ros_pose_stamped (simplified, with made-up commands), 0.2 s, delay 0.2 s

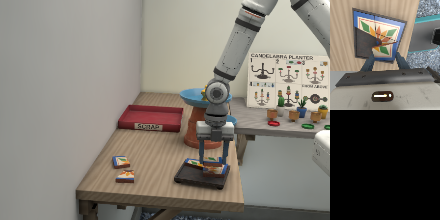R 475 -111 75, 0 0 -100, -100 6 0, 60. Camera 730 1121 597, -8 -96 -28, -100 7 3
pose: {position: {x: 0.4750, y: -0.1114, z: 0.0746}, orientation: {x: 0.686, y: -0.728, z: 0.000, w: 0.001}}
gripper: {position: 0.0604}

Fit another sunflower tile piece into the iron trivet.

pose: {position: {x: 0.4791, y: -0.0721, z: 0.0550}, orientation: {x: 0.610, y: -0.792, z: 0.002, w: -0.002}}
gripper: {position: 0.0514}
